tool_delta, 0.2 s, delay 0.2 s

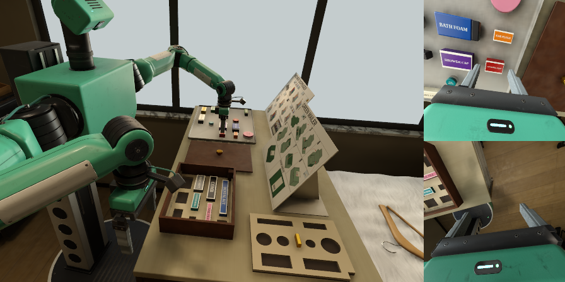R -134 434 391, 1 100 0, -19 0 -98, 110. L 84 595 1199, 0 100 0, -9 0 -100, 62. Base. Camera 1469, 2 49 87, 100 -4 0

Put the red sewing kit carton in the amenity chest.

R500500500 L499500523500500500500
